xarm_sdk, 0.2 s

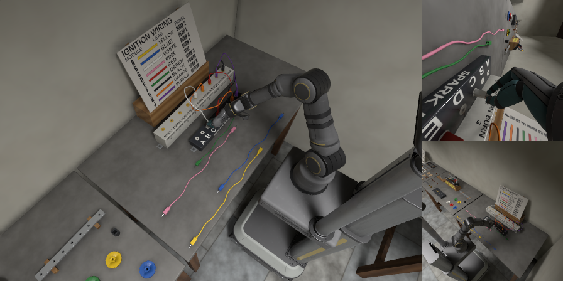R 538 20 930, 71 3 -70, -1 100 3, 0, tips 8 32 103, 14 45 106, 6 38 53. Base. Camera 136 560 1873, 31 -43 -85, -81 -59 1
arm.set_servo_cartesian([537.7, 20.5, 930.0, 177.2, 45.2, 178.8])
arm.set_gripper_position(0)
arm.move_thumb(7.8, 31.8, 103.4)
arm.move_index(13.5, 45.3, 106.0)
arm.move_middle(5.6, 37.8, 52.6)
base.move(0.0, 0.0, 0.0)

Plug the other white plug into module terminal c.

arm.set_servo_cartesian([539.4, 19.0, 926.8, 178.1, 44.0, 179.1])
arm.move_thumb(14.7, 46.5, 98.3)
arm.move_index(17.3, 26.2, 97.7)
arm.move_middle(5.6, 37.8, 52.5)
base.move(-0.1, -0.2, 0.0)
